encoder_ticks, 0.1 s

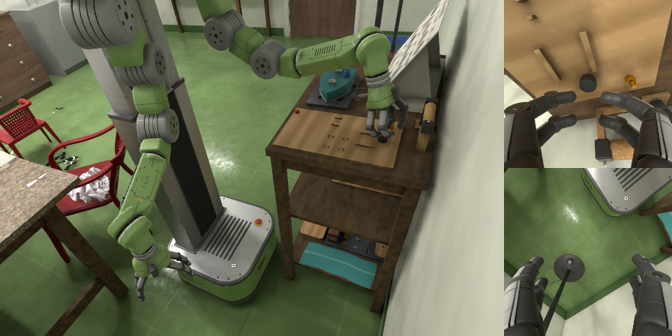R joints 68 -32 34 82 149 100 28, 175 -429 689, 0 0 -100, 60 80 0, 126, tips 18 -74 147, 18 74 147, -18 74 147, -18 -74 147. L joints -3 11 38 60 153 106 41, 654 141 904, 36 -13 -93, 33 94 0, 31, tips 19 24 131, 18 -23 131, -18 -23 131, -18 23 131. Torso joints 736. Base. Camera 692 -651 1483, -42 61 -67, 88 45 -14
2820,1683,2432,2976,3745,3187,2371,126,18,-74,147,18,74,147,-18,74,147,-18,-74,147,2016,2174,2481,2725,3788,3250,2514,31,19,24,131,18,-23,131,-18,-23,131,-18,23,131,736,0,0,2048

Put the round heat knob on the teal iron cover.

2820,1683,2432,2976,3745,3187,2371,126,18,-74,147,18,74,147,-18,74,147,-18,-74,147,2016,2175,2464,2722,3800,3225,2524,31,19,24,131,18,-23,131,-18,-23,131,-18,23,131,736,0,0,2048
